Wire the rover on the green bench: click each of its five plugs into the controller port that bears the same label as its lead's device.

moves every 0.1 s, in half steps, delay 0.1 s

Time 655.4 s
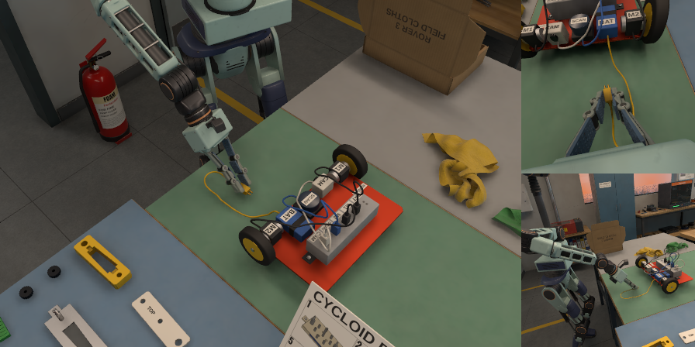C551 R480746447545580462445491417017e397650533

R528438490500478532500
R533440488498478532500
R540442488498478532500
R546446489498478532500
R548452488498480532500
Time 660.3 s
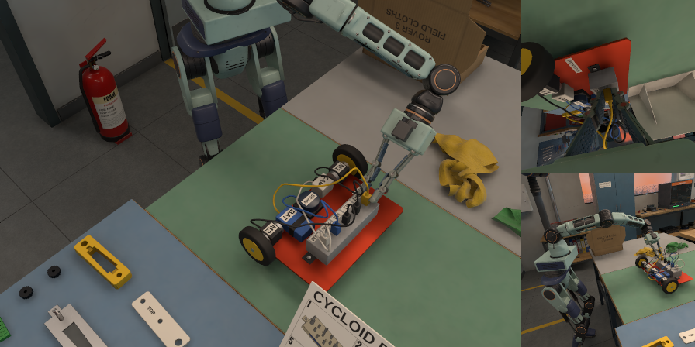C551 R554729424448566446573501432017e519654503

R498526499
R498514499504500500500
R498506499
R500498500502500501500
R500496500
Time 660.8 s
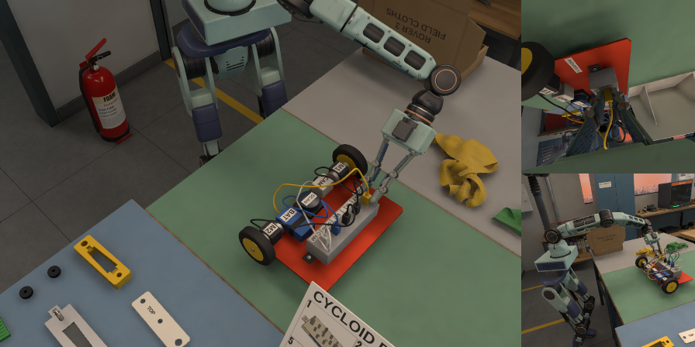C551 R554729424448567446573502432017e519654503

hold
hold
R498496499500500500513
hold
R499498502
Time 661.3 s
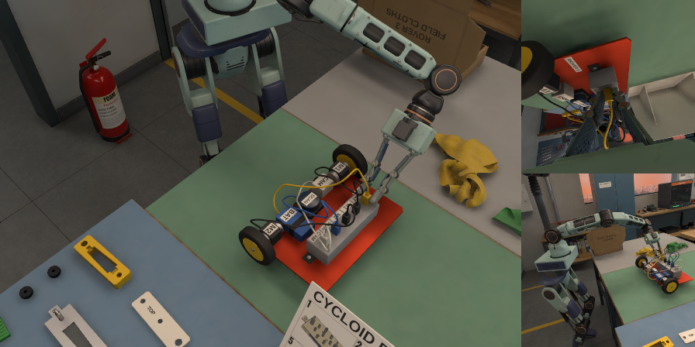C551 R554728424448566446573502432023e519653503

hold
hold
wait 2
R505492504500500500516
R511480511500500500527
R518462518
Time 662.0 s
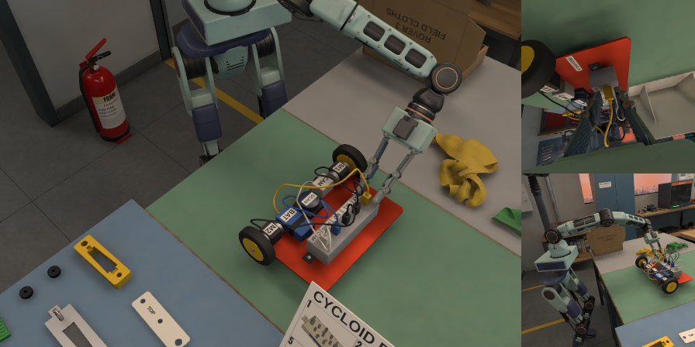C551 R555727424448567446573502432033e519653503

R521450524500500500529
R523432529
R522418531500500500506
R516410530e495456511
R511410526e493456512
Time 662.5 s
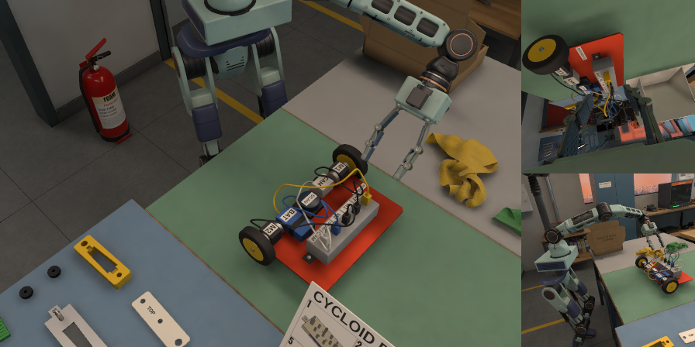C551 R560710432449567446573502432070e520644507

R503428519
R502448512
R500474504
hold
R500502500
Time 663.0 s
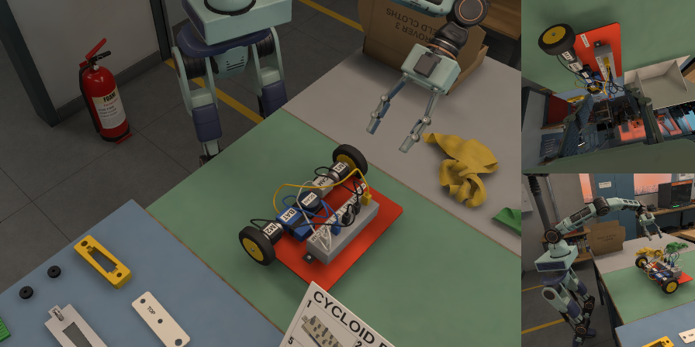C551 R561696435448567446573502432070e518635509

hold
hold
R500500500
hold
hold
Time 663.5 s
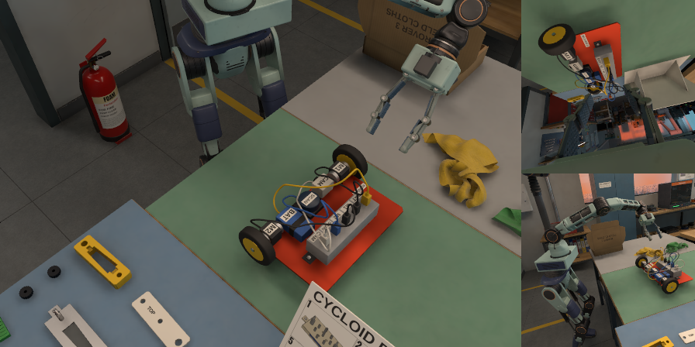C551 R561696435448566446573502432070e518635509

hold
hold
hold
hold
hold
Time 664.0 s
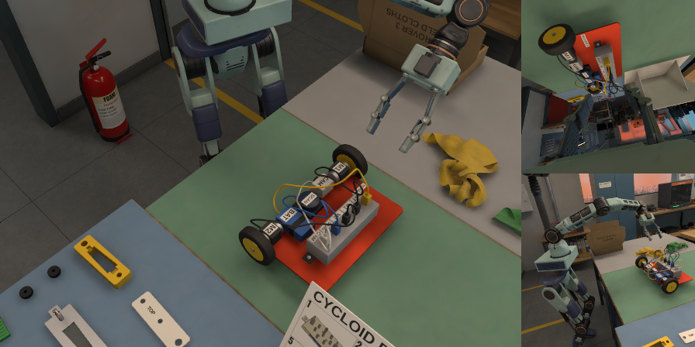C551 R561696435448566446573502432070e518635509

done
